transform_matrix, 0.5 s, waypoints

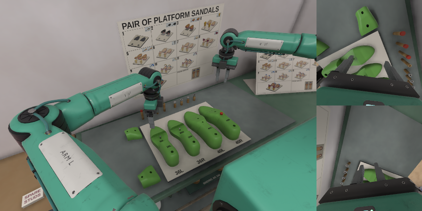R 634 -330 171, 0 0 -100, -84 -54 0, 31. L 595 84 113, 0 0 -100, 81 -59 0, 95. Base. Camera 84 257 614, 73 -28 -62, -42 -90 -8
right matrix: 0.538 -0.843 0.001 0.634 -0.843 -0.538 0.000 -0.330 0.000 -0.001 -1.000 0.171; gripper: 0.031
left matrix: 0.588 0.809 -0.001 0.595 0.809 -0.588 0.001 0.084 0.000 -0.002 -1.000 0.113; gripper: 0.095
base: 0.000 0.000 0.000

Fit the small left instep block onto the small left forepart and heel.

right matrix: 0.538 -0.843 0.000 0.633 -0.843 -0.538 0.000 -0.329 0.000 0.000 -1.000 0.170
left matrix: 0.085 0.996 0.001 0.635 0.996 -0.085 0.000 0.186 0.000 0.001 -1.000 0.102
